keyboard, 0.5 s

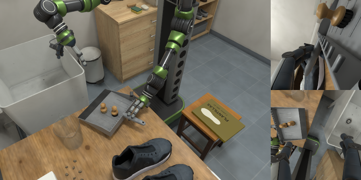R -307 598 764, 0 100 0, -89 0 45, 126, tips 0 -75 146, 12 74 147, -12 74 147. L -26 828 589, -54 1 -84, -18 98 13, 17, tips 0 17 143, 12 -14 144, -12 -20 146. Camera 918, 0 73 68, 100 0 0

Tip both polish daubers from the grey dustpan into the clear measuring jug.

L> a1 r81 s14 q1 x15
